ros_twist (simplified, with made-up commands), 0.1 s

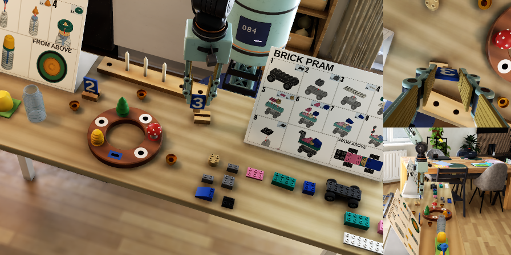R 718 -82 124, 0 0 -100, 25 -97 0, 43. Camera 1690 69 1123, -64 -10 -76, -27 96 10

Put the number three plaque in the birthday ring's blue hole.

twist: {linear: {x: 0.189, y: -0.152, z: 0.069}, angular: {x: -0.02, y: -0.02, z: -0.20}}
gripper: {position: 0.038}
